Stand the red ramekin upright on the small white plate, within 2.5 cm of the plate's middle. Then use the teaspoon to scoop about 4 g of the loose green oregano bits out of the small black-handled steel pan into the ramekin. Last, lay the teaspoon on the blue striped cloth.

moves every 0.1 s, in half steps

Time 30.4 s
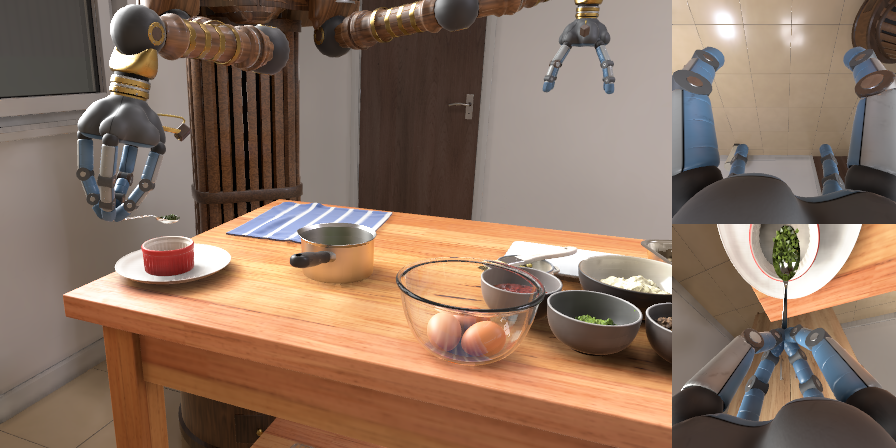C516 R412560471479595478508479402000t500492679i510501680m500510680r490500680e463496581 L675518659500600500407500463195t500610679i610500679m500390679r390500679e578469629

R506484520465500535500e574566587
R510486521465500535500
R513486521465500535500
R516486524465502535500
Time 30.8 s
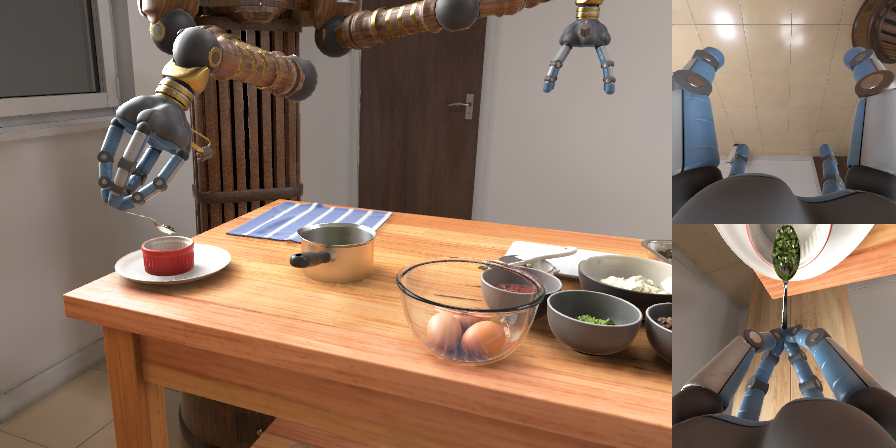C516 R415556475457578455516457411000t500492679i510501680m500510680r490500680e477512602 L675518659500600500407500463195t500610679i610500679m500390679r390500679e578469629

R521486527465502535500
R524486530465500535500e506608593
R526486531465500535500e490610589
R528488531465500535500e472614582
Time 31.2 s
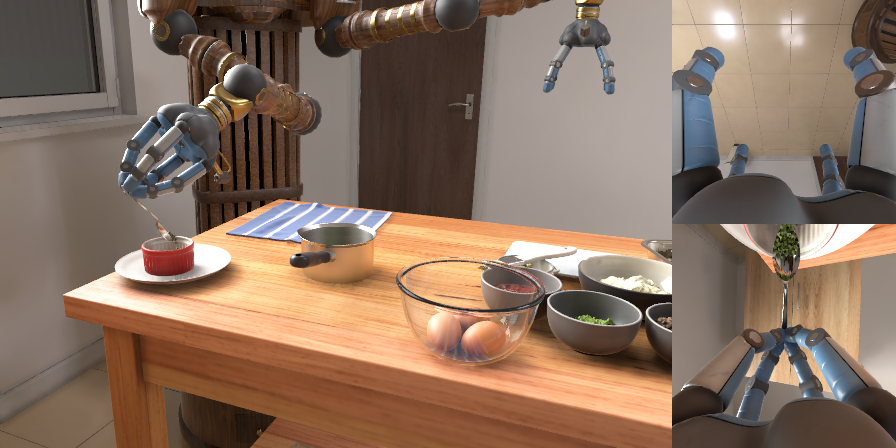C516 R419552479442554440527443423000t500492679i510501680m500510680r490500680e479535623 L675518659500600500407500463195t500610679i610500679m500390679r390500679e578469628

R527494530466500534500e458610568
R517496520476500524500e463576543
R510492510487500513500
R518464501497500503500
